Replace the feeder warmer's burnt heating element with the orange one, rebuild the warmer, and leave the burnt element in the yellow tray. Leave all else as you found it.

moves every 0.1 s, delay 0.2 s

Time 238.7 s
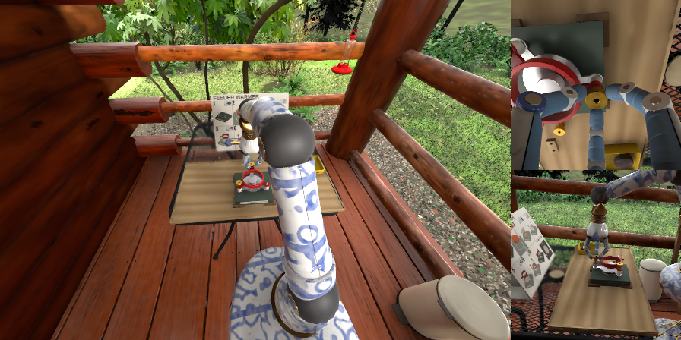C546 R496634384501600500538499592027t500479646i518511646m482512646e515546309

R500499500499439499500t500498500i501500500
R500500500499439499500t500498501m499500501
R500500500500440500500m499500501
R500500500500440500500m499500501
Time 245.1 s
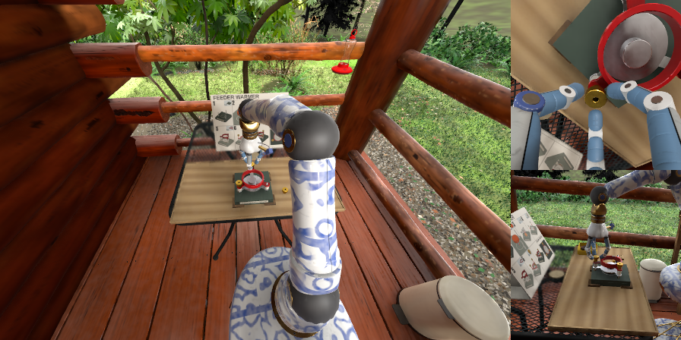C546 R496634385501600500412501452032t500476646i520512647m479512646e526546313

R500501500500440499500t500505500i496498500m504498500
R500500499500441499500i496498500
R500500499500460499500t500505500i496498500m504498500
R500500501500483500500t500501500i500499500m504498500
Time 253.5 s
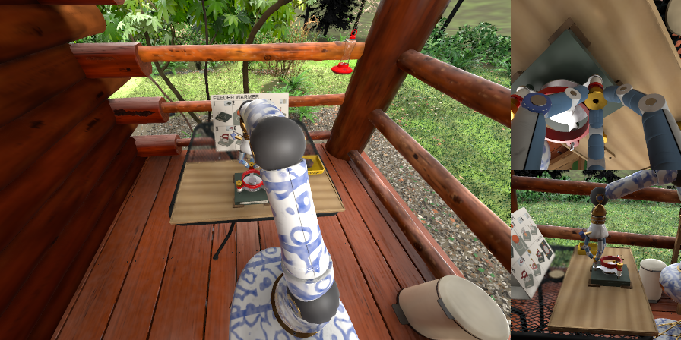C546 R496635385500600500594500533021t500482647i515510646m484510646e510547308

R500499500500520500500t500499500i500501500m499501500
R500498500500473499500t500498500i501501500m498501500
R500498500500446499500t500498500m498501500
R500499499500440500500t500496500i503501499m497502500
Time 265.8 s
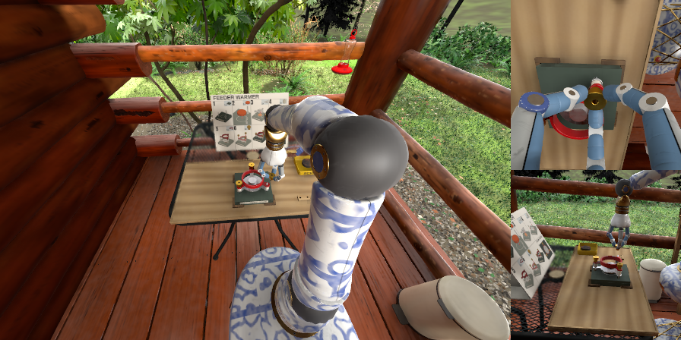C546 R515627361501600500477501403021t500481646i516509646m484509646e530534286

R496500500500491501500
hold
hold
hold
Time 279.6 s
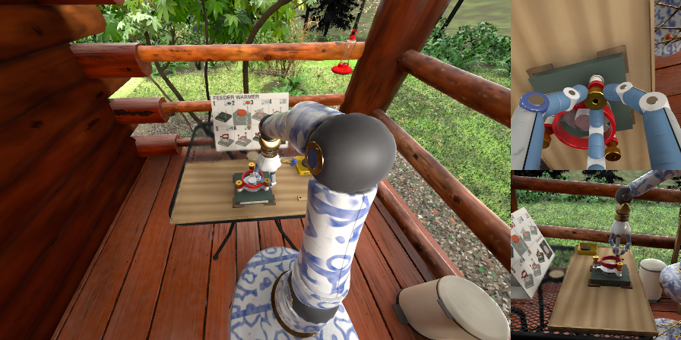C546 R513634361500600500428500430021t500481646i517508646m485510646e529535289

R500499500500561500500m512492493
R500499500501560501500
R500499500501560501500
R500499500500560501500
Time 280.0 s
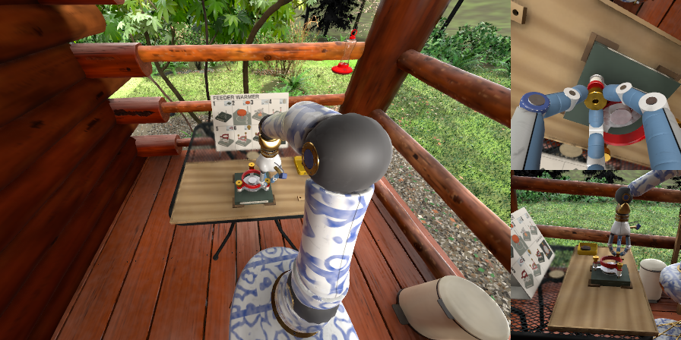C546 R513634361501600500401501513021t500481646i516508646m484509647e528535289

R500499500500561501500
R500499500500561501500
R500499499500560501500
R500499499501560501500
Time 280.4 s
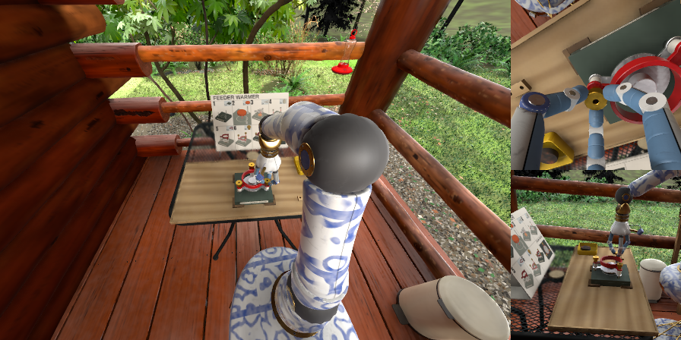C546 R513634361501600500448500585021t500482646i516509646m484509647e527535289

R500499500501560501500i488497494m512491493e494500498
R500499500500560501500
R500499500500561501500
R501499499500561500500
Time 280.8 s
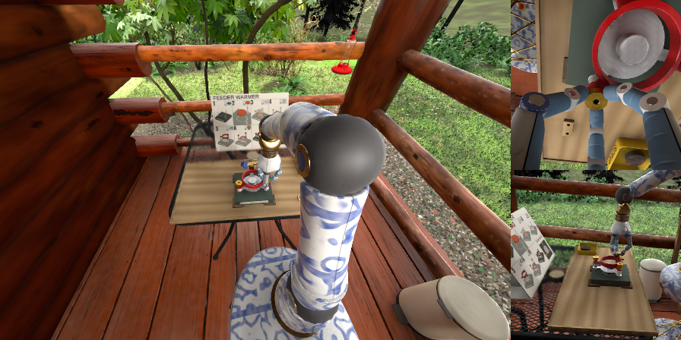C546 R513635361500600501534499594021t500482646i516509646m485510646e525535288

R500499499500560500500
R500499499501560501500
R500499499501561501500t500507497i488496495m511491494
R500499499500561501500t500503499i494498498m505496498
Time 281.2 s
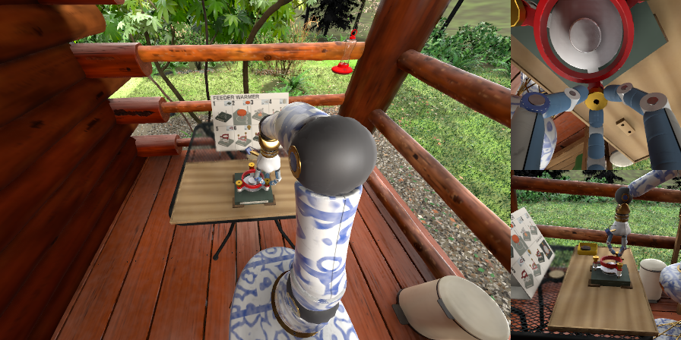C546 R513635361501600500595499532021t500482646i516509646m484510646e523535288

R500499499500560500500t500499500i499500500m499500500
R500498499500529500500i501501500m499501500
R500498500500481500500t500499500m498501500
R500498500500450499500t500498500i501502500m498501500
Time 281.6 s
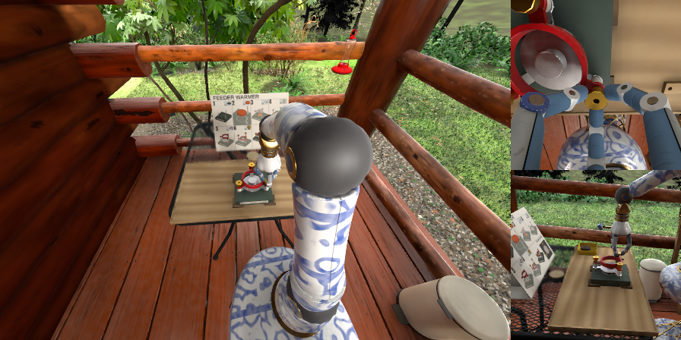C546 R513634361500600500584500446022t500481646i517509646m484510647e522535288

R500499500500440499500i502501500m498501500
R500500500500439499500
R500500500500440499500
R500499499499440499500t500499500m498501500
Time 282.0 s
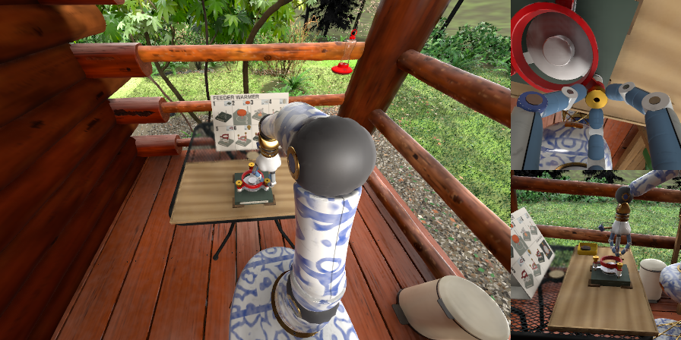C546 R513634361501600501600499496027t500478646i519511646m482511647e523535288

R501499500499440499500i501501500
R501500500499440500500t500499500
R500500500499439500500t500499500
R500500500500439499500
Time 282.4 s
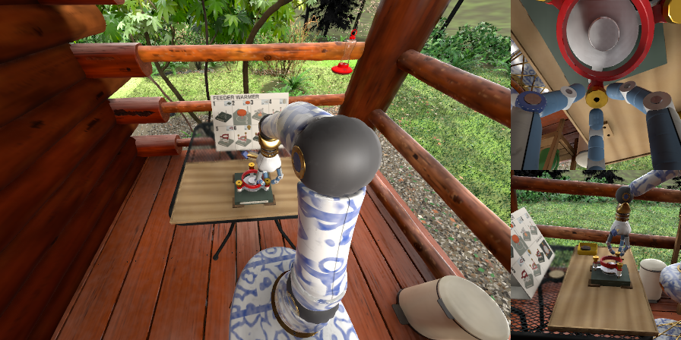C546 R513634361501600500566499575030t500477646i520511646m480512647e525535288

R500500500500440499500
R500500500499440499500
R500500501499440499500
R500500500500440499500
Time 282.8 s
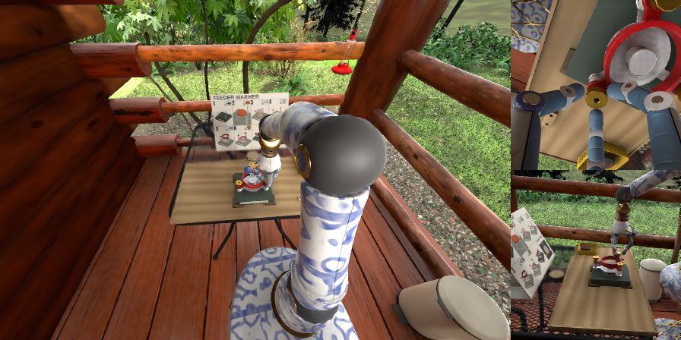C546 R513634361501600501482499598031t500477646i521512646m480512647e526535288

R500500499500440500500
R500500500499439500500
R500500501499439499500
R500500500500440499500
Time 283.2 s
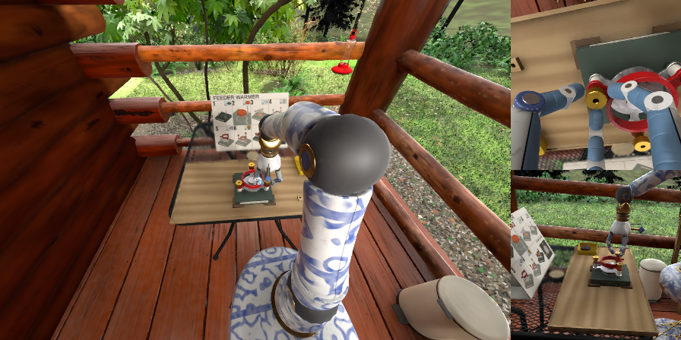C546 R513634361500600500407500537031t500476646i521512646m480512647e527535289

R500499499500440499500
R500500500500440499500
R500501500500440499500m501499500
R500501500500440499500t500504500i496498500m505497500
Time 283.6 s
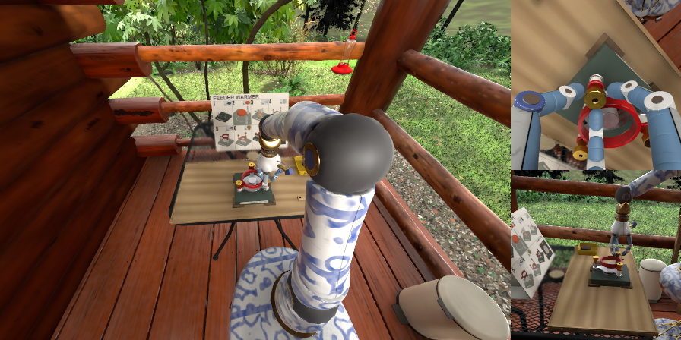C546 R513634361501600500408501460031t500476646i521512646m480512647e528535289

R500500500500440499500
R500500500500455500500t500504500i496498500m505497500
R500500500500479500500t500505500i496497500m501499500
Rt500501500i499499500m502499499
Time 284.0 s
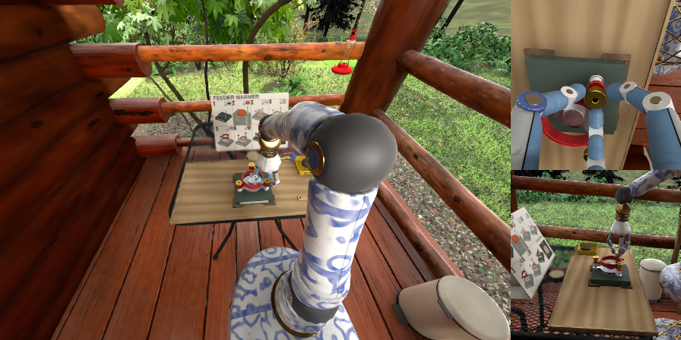C546 R513634361501600501473501404026t500479646i518511647m482510647e529535289

Rt500504498i495496497m508496496
Rt500506496i492495495m511494494
R500500500500516500500m510494495
R500500500500540501500m509495496
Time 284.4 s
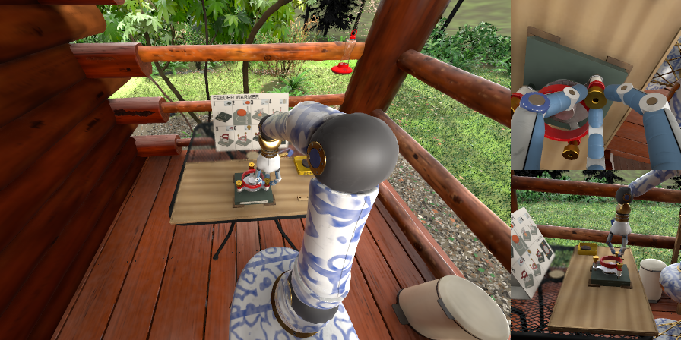C546 R513634361501600501492501400022t500481647i516510646m484509647e530535289

R501499500500555501500t500506498m509494496
R501499500500559501500t500507497i491495496m510493495
R501499500500560501500t500509497i490495495m511492494
R500499500500561500500i490494495m512492493
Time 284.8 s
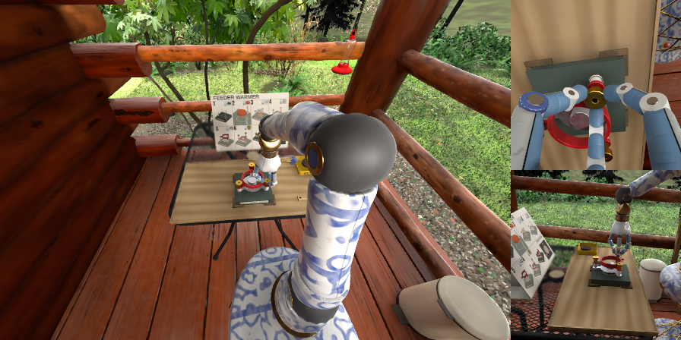C546 R513635361500600500437501422021t500481646i516509646m484510647e529535289

R500499500500561500500
R501499499500560501500
R501499499501560501500m512491494
R500499499500561501500
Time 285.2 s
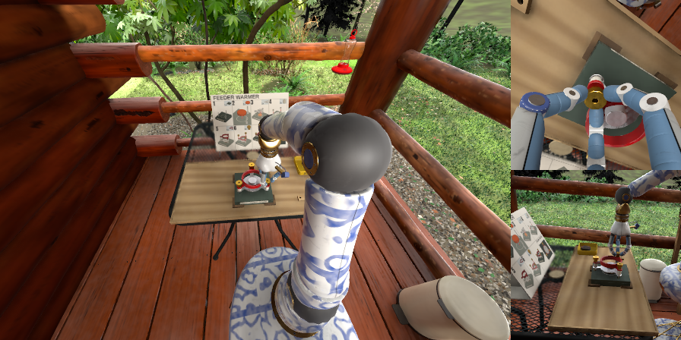C546 R513635361501600500400501501021t500481646i516509646m485510646e528535289

R500499499500561501500
R500499499500560501500
R500499499500560501500
R500499499500560501500
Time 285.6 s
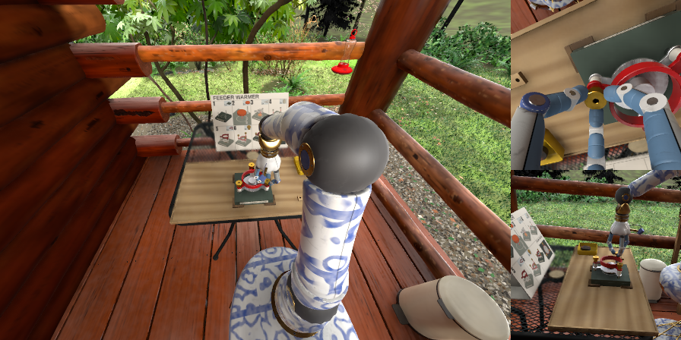C546 R513635361501600500439500579021t500482646i516510646m485510647e527535289

R500499499500561501500
R500499499501561501500
R499499499501560501500e493500498
R499499499500560501500
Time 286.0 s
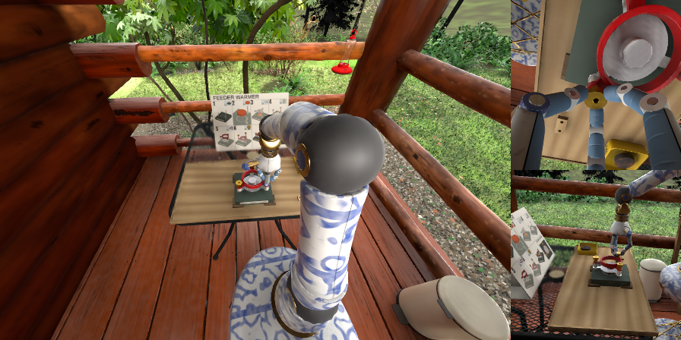C546 R513635361500600500523500597021t500482646i516510646m485510647e526535289

R499499499500560501500
R499499500500561501500t500508496i489493494m511490493
R499499500500561500500
R500499500501560500500i489494495
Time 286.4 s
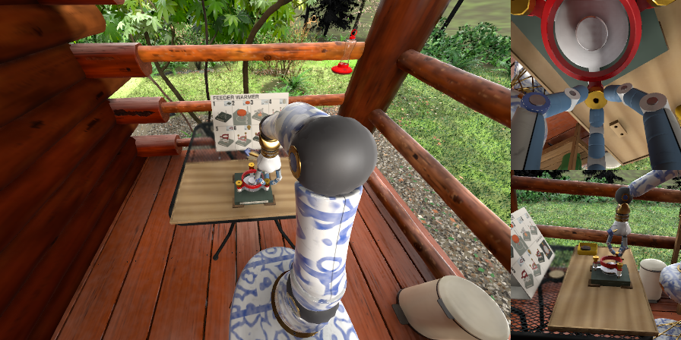C546 R513635361500600500595500532021t500482646i516510646m485510647e523535288

R500499500501560501500t500504499i495497498m505495498
R499499500501560501500t500501500i501500500m500501500
R499499500500529500500t500499500i501501500m499501500
R500498500500481500500t500499500i501501500m499501500
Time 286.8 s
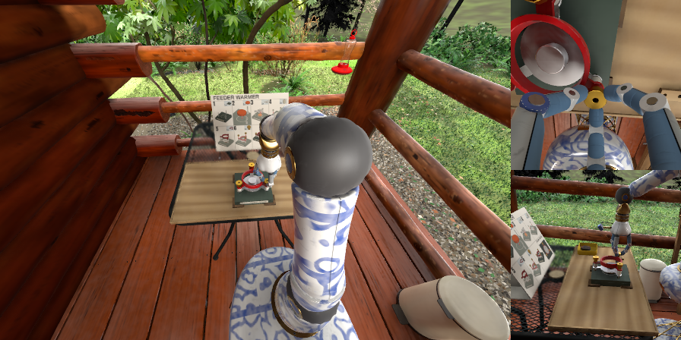C546 R513635361500600500590500456021t500481646i516509646m485509647e522535288

R500498500500450499500t500498500i501501500m498501500
R500499500500441499500t500497500i502501500m497501500
R500500500499440499500i503501499
R501500500499439499500i502500500m497501500
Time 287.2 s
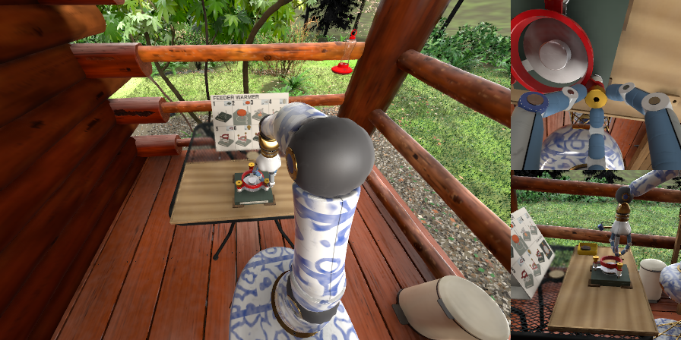C546 R513634361501600501600499496027t500479647i519511647m483511647e523535288

R500500500500439500500t500499500i501500500
R500500500500440500500
R500499500500440499500t500499500
R500499500499440499500m499500499
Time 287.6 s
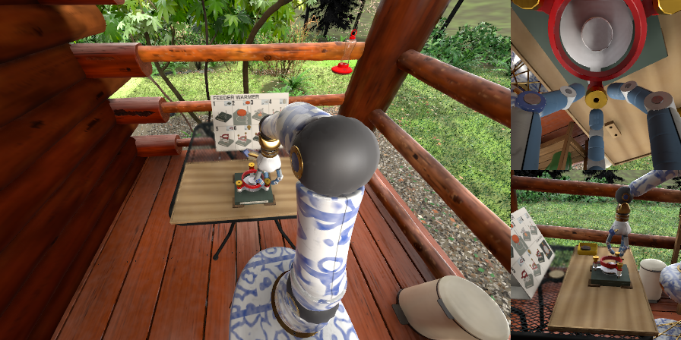C546 R513634361500600501573499568031t500477646i520512646m480512647e524535288

R500500500499440499500
R500501500500439499500
R500500500500439499500
R500499500499440499500
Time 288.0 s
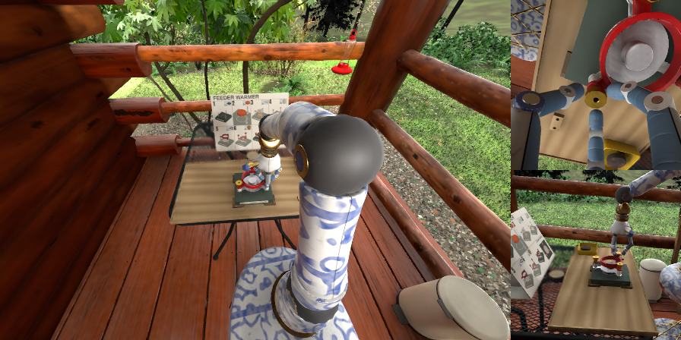C546 R513634361501600500493500600032t500476646i520512646m479512646e525535288

R500500500499440499500
R500500500499440499500
R500500500500440499500
R500500500500440500500
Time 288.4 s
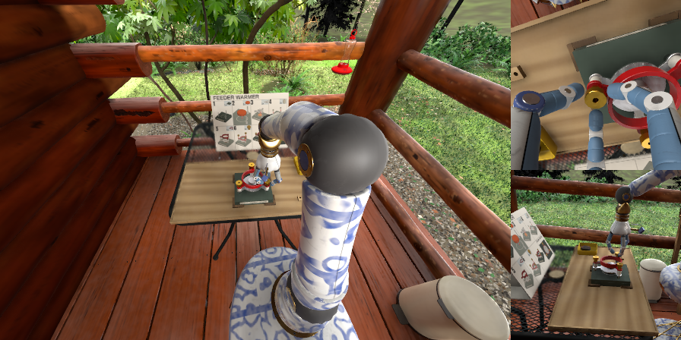C546 R513634361501600500418500557032t500476646i520512646m479512646e527535289

R500500500499439500500
R500499500499439499500
R500500500500440499500
R501501499500440499500
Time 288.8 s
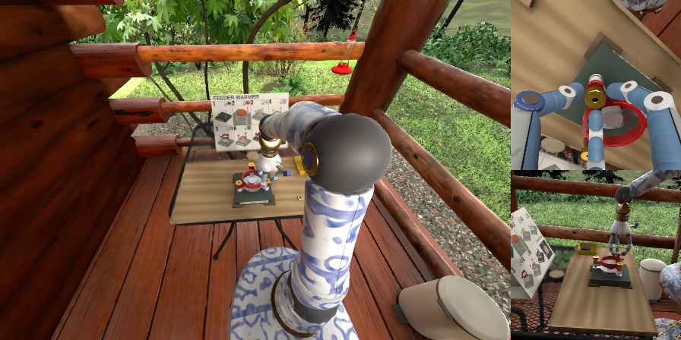C546 R513634361500600500404500471032t500476646i520512646m479512646e528535289

R501502500500440499500t500505500i496498500m504498500
R500501500500440499500
R500500500500455500500t500505500i496498500
R500499500500479500500t500501500i496497500m504498500
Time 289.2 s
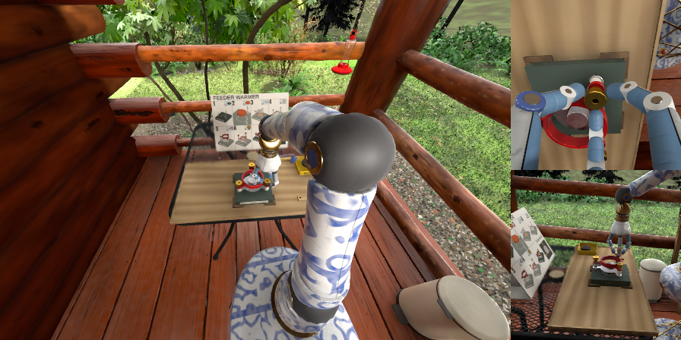C546 R513635361501600500463501407029t500478647i519511647m480512646e529535289

Ri496498500m504498500
Ri500499500m500499500
Rt500506498i495497497m504498498
R500500500500516500500t500510496i490495494m508495495
R500500500500540501500t500512495i487493493m512493494
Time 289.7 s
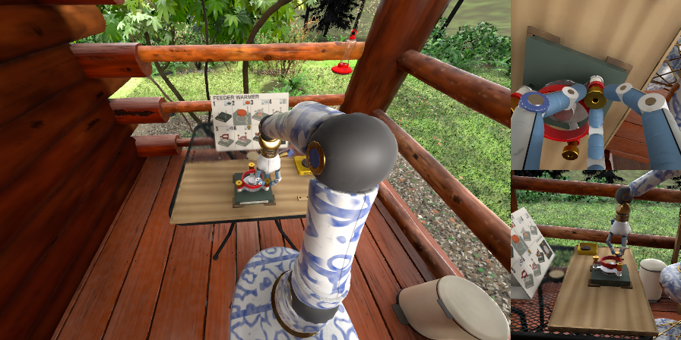C546 R513635361501600500492500400024t500479647i516509647m483510647e529535289

R500499500500555501500
R500499500500560501500
R500499500500561500500
R500499500500561500500
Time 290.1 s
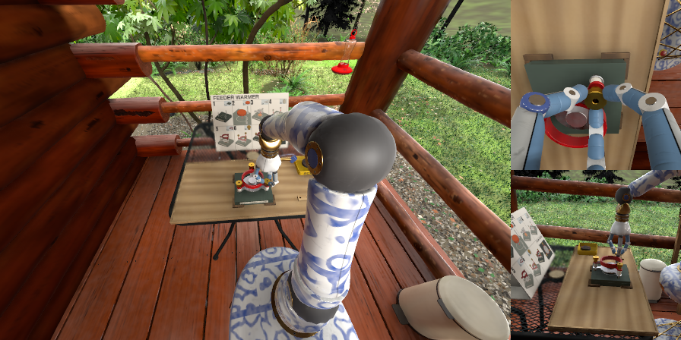C546 R513635361500600500437500422021t500481647i516508646m484510646e529535289

R500499500501560501500
R500499500501560501500
R500499500500560501500
R500499500500560501500
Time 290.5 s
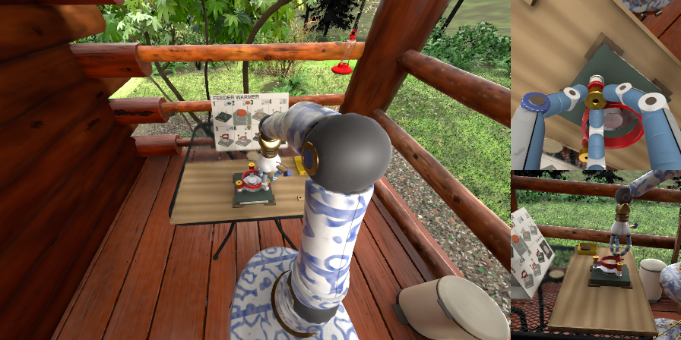C546 R513635361501600500400501490021t500481647i516508646m484510646e528535289

R500499500500561501500
R500499500500561501500
R500499500500560501500
R500499500501560500500i487495494m510492494
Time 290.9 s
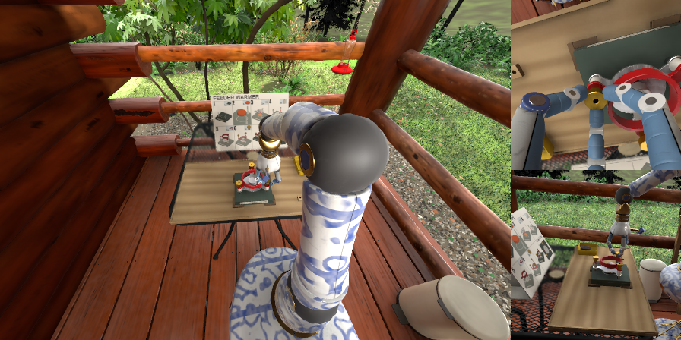C546 R513635361500600500430500572021t500481646i516508646m484510646e527535289

R500499500501560500500
R500499500501561501500
R501499500500561501500
R500499499500560501500
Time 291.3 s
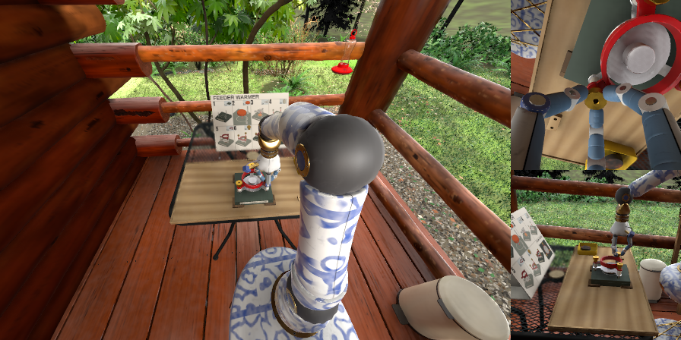C546 R513635361501600500512499599021t500481646i515509646m484510646e526535289

R500499499501560501500e494500497
R501499499501560501500
R500499499500560501500
R500499500500561501500
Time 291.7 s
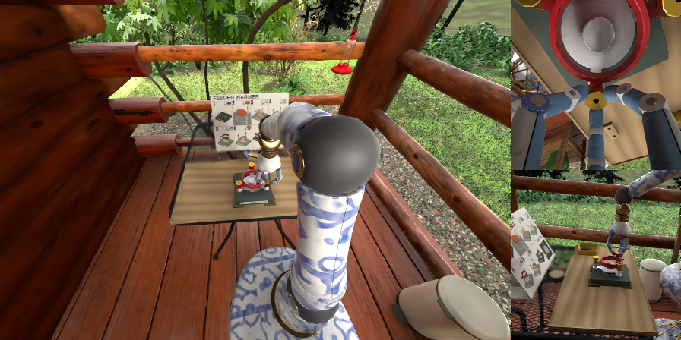C546 R513635361500600501590499543021t500482646i516509646m484510646e523535288

R500499499500561500500
R500499499500560500500
R500499499500560500500
R500499499500561501500
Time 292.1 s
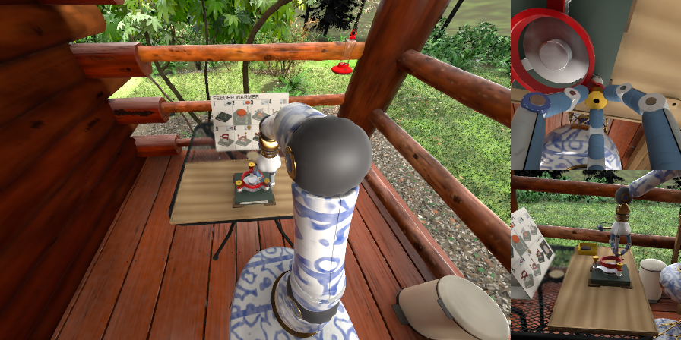C546 R513635361500600500594500466021t500481646i516509646m484510646e522535288

R500499499500551501500
R500500499500535500500t500509496i485496493m508490494
R500501499500525500500e481503498
R500501499499522500500e462507496
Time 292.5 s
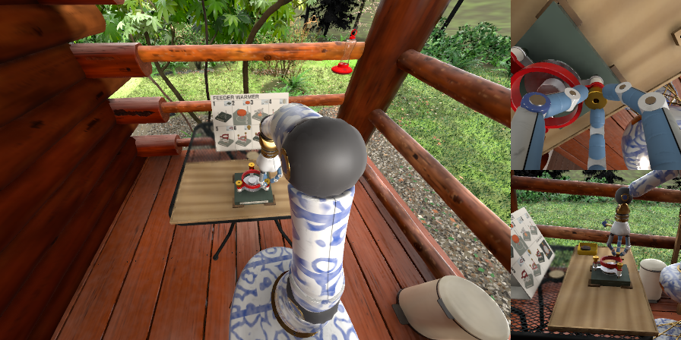C546 R513635361500600500537500407021t500482646i516508646m485511646e521536288

R499500499499522500500i487498494e452512496
R499499499500520500500e454514496
R499499499501511499500
R499499500500504499500i486500494m508490495
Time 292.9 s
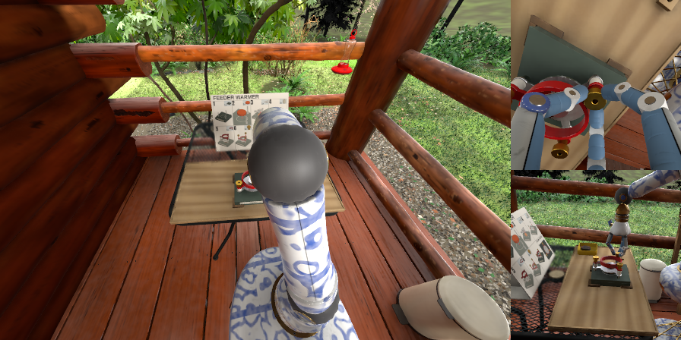C546 R513635361500600500498500400020t500481646i516507646m485510645e503540286

hold
R500500500500500500500
hold
hold
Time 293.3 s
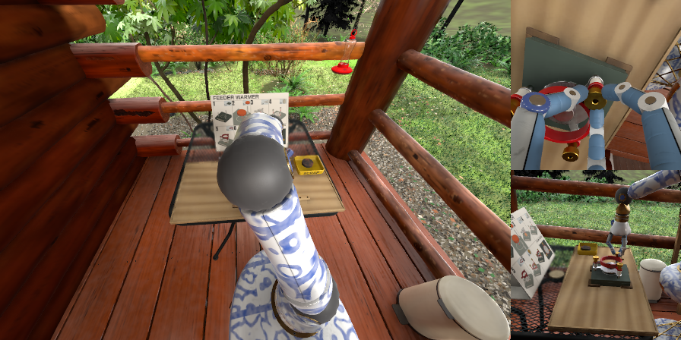C546 R513635361501600501491501400020t500481646i516507646m485510646e501540286

Ri485500494m508488495
hold
Rt500508496i488497495m508492495
Rt500504499i494500498m503495498
Rt500499500i501500500m500501500
Ri501501500m499500500
Rt500498500i501501500m498501500
Rt500498500i501502500m498501500
Rt500496500i502503500m496502500
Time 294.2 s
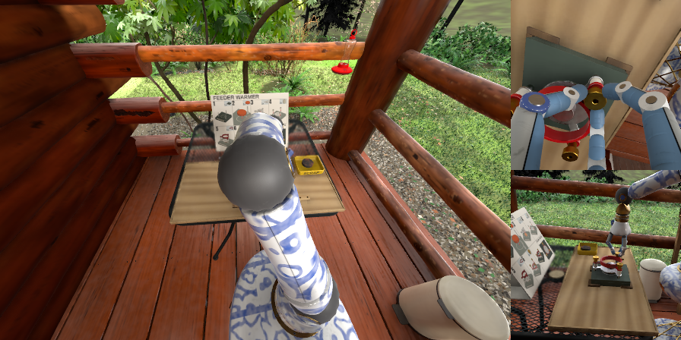C546 R513635361501600501492501400025t500479647i518507646m483512646e501540286

Ri503503500m498501500
hold
Ri502502500m499500500
R500499500m498500500
R500492500i501502500e498500497
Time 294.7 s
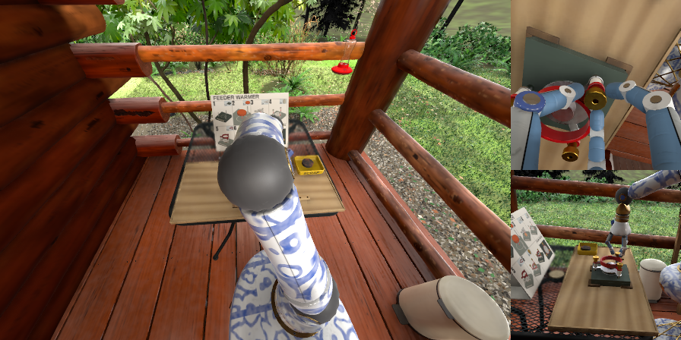C546 R513635361501600501492501400031t500476647i521511646m481513646e501540286

R500483500t500499500e496500494
R500471499500490500500t500493500i506504501m494503501e497499490
R500459499500477500500t500488500i510506501m489506501e499498488
R500452500499469499500t500484500i514509500m485508500e508494489
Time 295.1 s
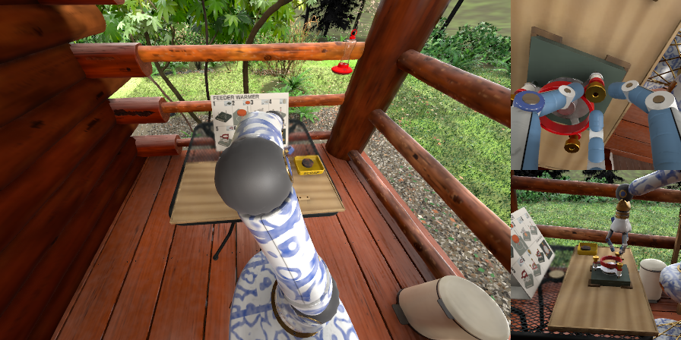C546 R513630361501600501493501400034t500475647i522512646m479513646e501540285

R500452500499466499500t500487500i512507500e519491492
R501461500499471500500
R500473499499479500500
R500485500499488499500
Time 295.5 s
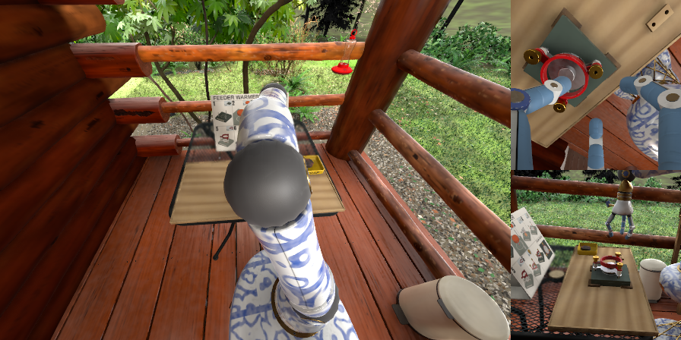C546 R513610361501600501537501407065t500459647i535520647m465520646e504538280

hold
R500499500500499500500
hold
hold
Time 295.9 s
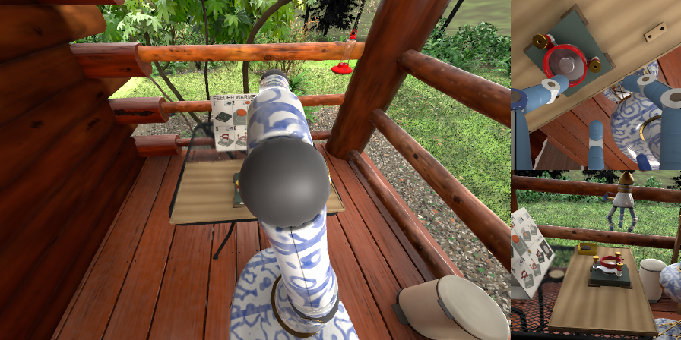C546 R513605361501600501551500414070t500457647i537521647m463521646e509536279

hold
hold
hold
hold
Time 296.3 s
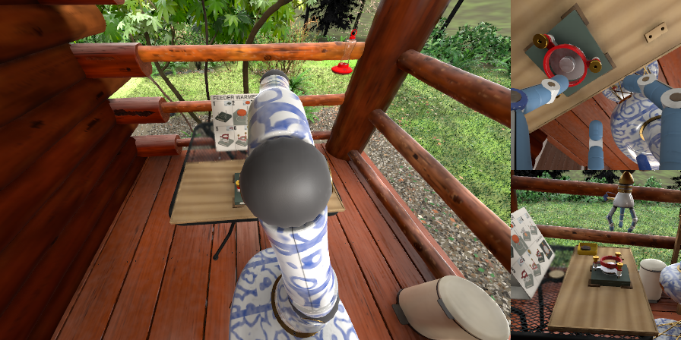C546 R513605361501600501551500414070t500457647i537521647m463521646e509536279

hold
hold
hold
hold
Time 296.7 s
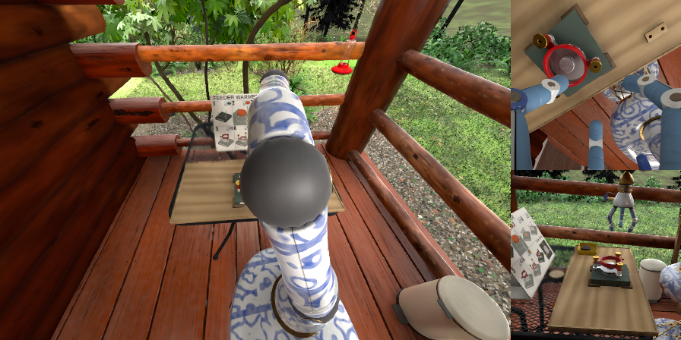C546 R513605361501600501551500414070t500457647i537521647m463521646e509536279

done
